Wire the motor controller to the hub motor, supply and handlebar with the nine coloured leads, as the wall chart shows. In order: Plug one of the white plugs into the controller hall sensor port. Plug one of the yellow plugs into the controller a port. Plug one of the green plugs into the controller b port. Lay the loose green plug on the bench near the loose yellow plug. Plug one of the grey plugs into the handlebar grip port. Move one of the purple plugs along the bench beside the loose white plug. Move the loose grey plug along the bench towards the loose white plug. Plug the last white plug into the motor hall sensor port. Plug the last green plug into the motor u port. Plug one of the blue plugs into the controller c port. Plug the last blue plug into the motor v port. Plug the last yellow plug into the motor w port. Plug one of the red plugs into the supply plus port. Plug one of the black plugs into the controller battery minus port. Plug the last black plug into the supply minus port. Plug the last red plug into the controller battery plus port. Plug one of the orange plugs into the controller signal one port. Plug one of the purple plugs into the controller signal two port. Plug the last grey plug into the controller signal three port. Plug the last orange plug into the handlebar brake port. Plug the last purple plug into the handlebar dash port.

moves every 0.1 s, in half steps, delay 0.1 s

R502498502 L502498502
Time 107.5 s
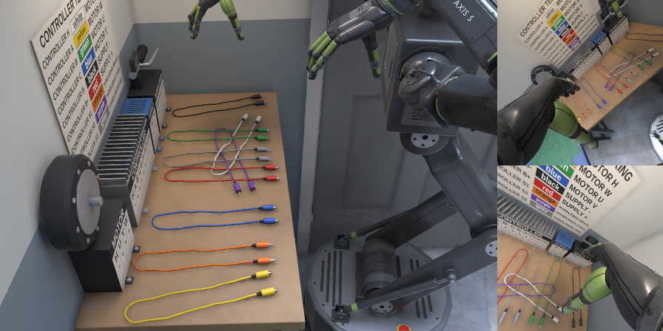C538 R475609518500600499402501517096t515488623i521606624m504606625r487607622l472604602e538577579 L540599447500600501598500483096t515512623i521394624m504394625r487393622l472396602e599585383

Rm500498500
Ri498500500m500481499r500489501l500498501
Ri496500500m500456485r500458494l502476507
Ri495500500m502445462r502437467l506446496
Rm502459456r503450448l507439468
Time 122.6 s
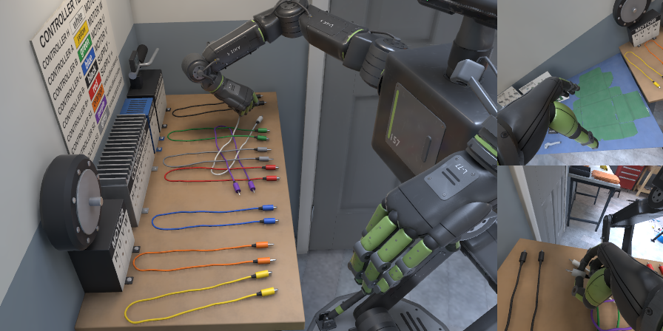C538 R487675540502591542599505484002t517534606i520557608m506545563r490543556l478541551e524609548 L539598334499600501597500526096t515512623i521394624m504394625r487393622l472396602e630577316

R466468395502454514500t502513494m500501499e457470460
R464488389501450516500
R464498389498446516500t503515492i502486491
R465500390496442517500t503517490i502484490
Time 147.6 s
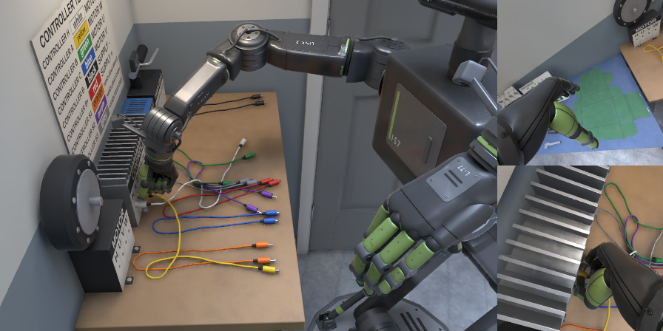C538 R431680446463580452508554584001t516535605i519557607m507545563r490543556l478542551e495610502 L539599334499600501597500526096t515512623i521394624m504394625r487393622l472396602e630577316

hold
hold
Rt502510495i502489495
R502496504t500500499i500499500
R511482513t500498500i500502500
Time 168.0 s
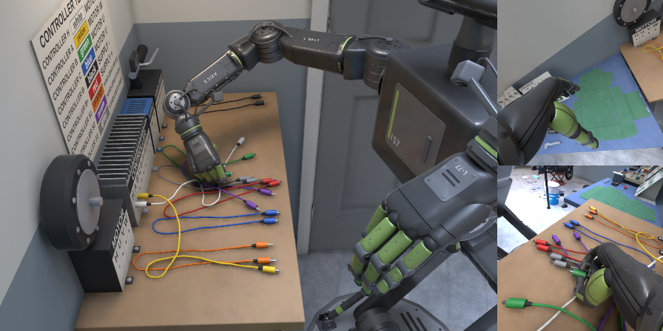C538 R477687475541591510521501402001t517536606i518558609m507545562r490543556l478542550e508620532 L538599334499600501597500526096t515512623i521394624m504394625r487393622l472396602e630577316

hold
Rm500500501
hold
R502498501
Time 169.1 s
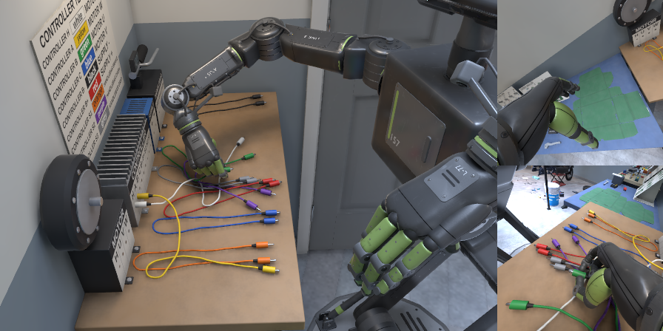C538 R476682475541591510522501403001t517535606i518558609m507545562r490544555l478542550e508618531 L538599334499600501597500526096t515512623i521394624m504394625r487393622l472396602e630577316

R484462484508454503500
R479470478512442504500t502511494i502488493l500500501
R477478477514436505500
R479482478513434506500
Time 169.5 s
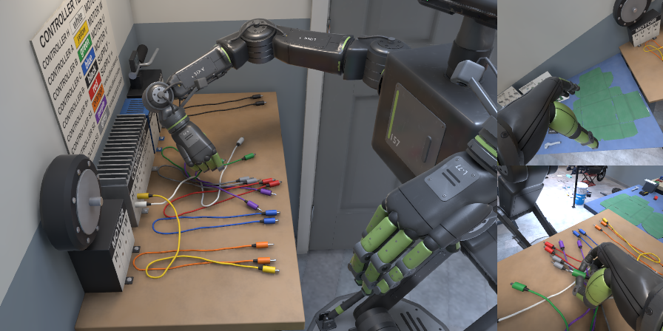C538 R472675471530590531559508419001t517535606i518558609m507545562r490544555l478542551e499615516 L538599334499600501597500526096t515512623i521394624m504394625r487393622l472396602e630577316

R481488482510434510500t502513493i503486492
R483490483507434510500i503487492
R483494483507436510500t502511495i503489494e486480436
R483496483507436510500t502510495i502489494
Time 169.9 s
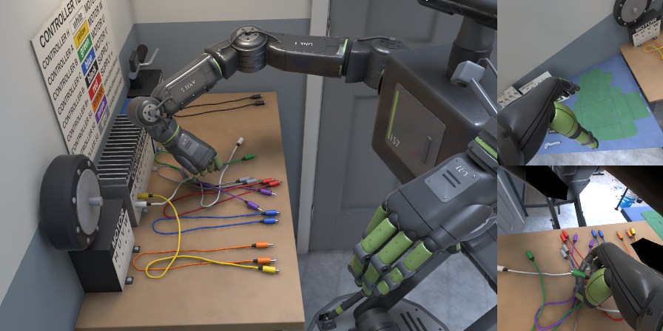C538 R466673468505589546588517457001t517535606i519558609m507545562r490544555l478542551e494611501 L538599334499600501597500526096t515512623i521394624m504394625r487393622l472396602e630577316

R482496484506434512500
R483498486504436512500
R485498487501436513500i502490494
R484498488500434514500t501511494
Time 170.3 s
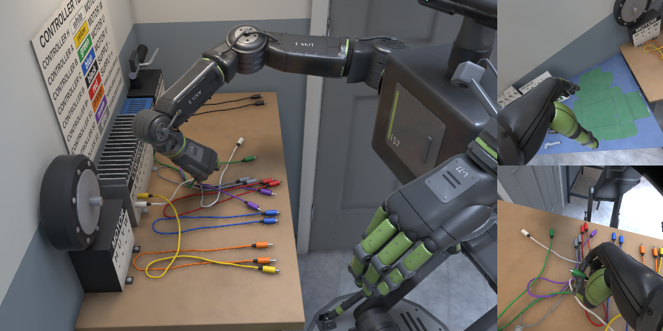C538 R461673464474586543596527504001t517535607i518558609m507545562r490544555l478542551e494608494 L538599334499600501597500526096t515512623i521394624m504394625r487393622l472396602e630577316

R483500490498434513500
R483500490496436512500
R481502489495436511500
R480502491495436511500
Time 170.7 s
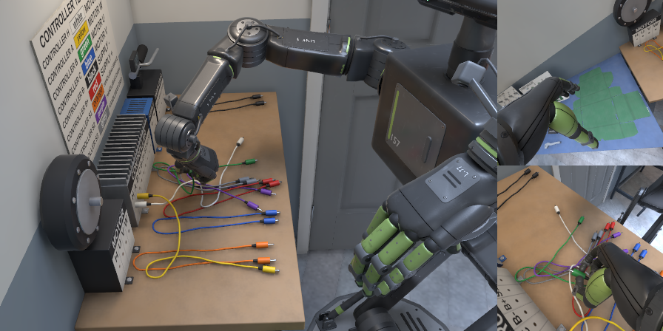C538 R456673460449583522580536548001t517535607i518558609m507545562r490544555l478542551e494604496 L538599334499600501597500526096t515512623i521394624m504394625r487393622l472396602e630577316

R479502492492436511500
R479504492490436510500t501512493i502489493e509488539
R476504493490436507500t502514492i503487492e511490540
R471506492488434506500t501512493i502488493e512498545
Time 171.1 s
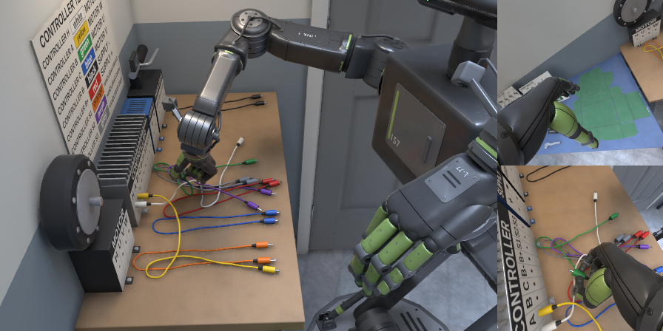C538 R450674457440580489546545577001t517535607i518558609m507545562r490544555l478542551e496602504 L538599334499600501597500526096t515512623i521394624m504394625r487393622l472396602e630577316

R470510494489436505500t501511494i502489494e514502549
R467510494488440504500t501512493i502489493
R465512495489446502500t502514492i503487492
R465516497492460501500t502516490i503485490
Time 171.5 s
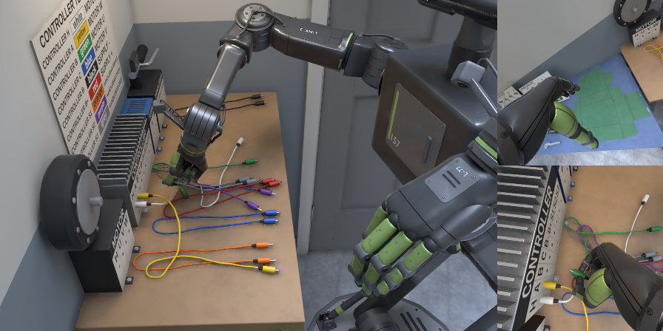C538 R443677454450576458508552585001t517535607i518558609m507545562r490544555l478542551e499604513 L538599334499600501597500526096t515512623i521394624m504394625r487393622l472396602e630577316

R468516500494478501500t502518489i504483489
R481510499497492500500t502517489
R496502499t501515491i502485491
Rt501510494i502490494l501500499
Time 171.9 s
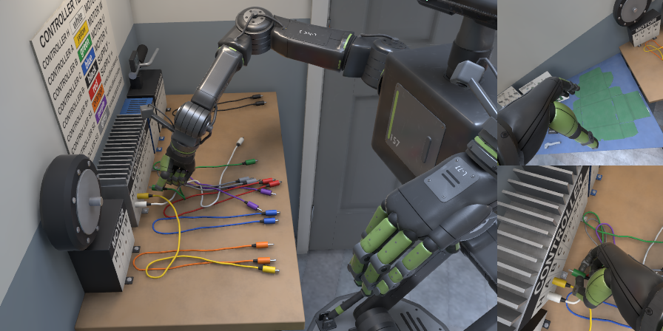C538 R438680453455575451499554584001t517535607i518558609m507545562r490544555l478542551e499606514 L538599334499600501597500526096t515512623i521394624m504394625r487393622l472396602e630577316

Rl501500500
hold
Rt501511494
hold
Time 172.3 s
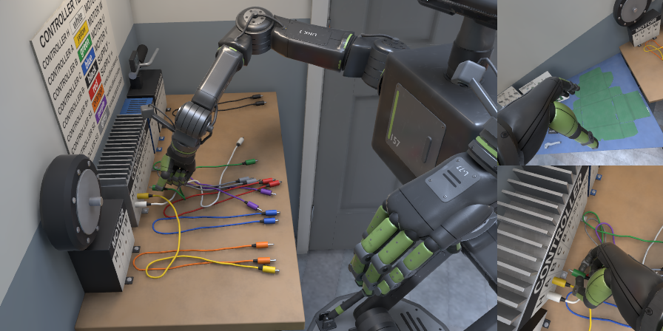C538 R438679453455575451499554584001t517535606i518558609m507545562r490544555l478542551e499606514 L538599334499600501597500526096t515512623i521394624m504394625r487393622l472396602e630577316

hold
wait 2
R500498503500496500500
R495496504501492496500
R489496505500490493500
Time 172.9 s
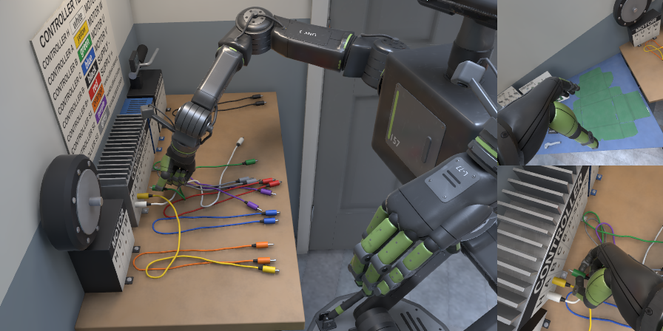C538 R438680453456575451498554584001t517535606i518558609m507545562r490544555l478542551e499606515 L538599334499600501597500526096t515512623i521394624m504394625r487393622l472396602e630577316

R488496504499490494500
R489498505
R490498503
R492498501
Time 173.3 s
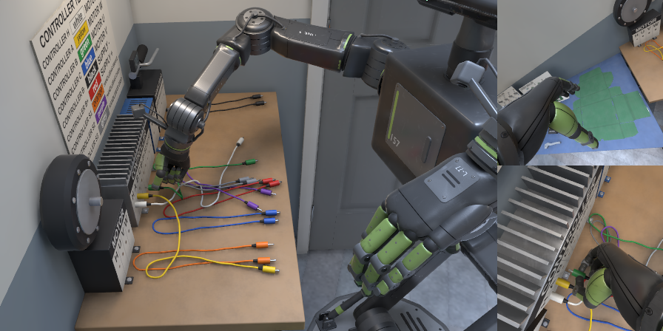C538 R436679454461576448495554584001t517535606i518558609m507545562r490544555l478542551e499606514 L538599334499600501597500526096t515512623i521394624m504394625r487393622l472396602e630577316

R490496500
R490496500
R493498500
R496498502501502498500
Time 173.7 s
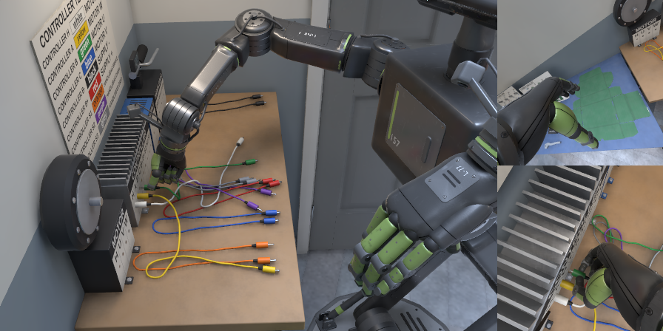C538 R433679453461576448495554584001t517535606i518558609m507545562r490544555l478542551e498607513 L538599334499600501597500526096t515512623i521394624m504394625r487393622l472396602e630577316

R498498503
R498498503500502500500
R497498500498502499500
R497496500t502512493i503489493
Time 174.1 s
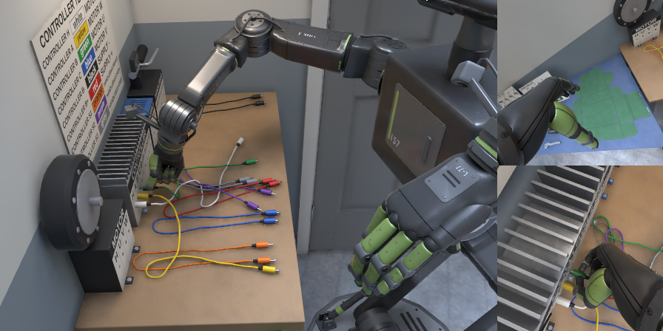C538 R433679454461577449497554584001t517535606i518558609m507545562r490544555l478542551e498607512 L538599334499600501597500526096t515512623i521394624m504394625r487393622l472396602e630577316

R496496502500502500500t502514492i503486492
R494496501500502500500t502516490i502484490
Rt503517489i502482488
R496498499t504519488i503481487
